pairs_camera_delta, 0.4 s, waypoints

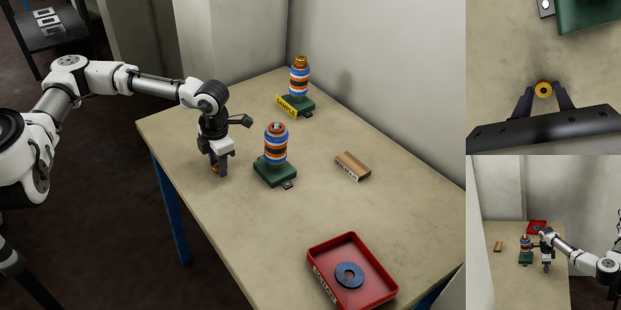R -39 31 983, 4 72 69, 51 58 -64, 41. Base. Camera 716, -4 -72 -69

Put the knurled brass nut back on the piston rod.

position x=+0 y=-2 z=-2 rotation rx=-0.1 ry=-2.0 rz=-1.9 grip=-41 | base forward=+0 left=+0 turn_left=+0.0
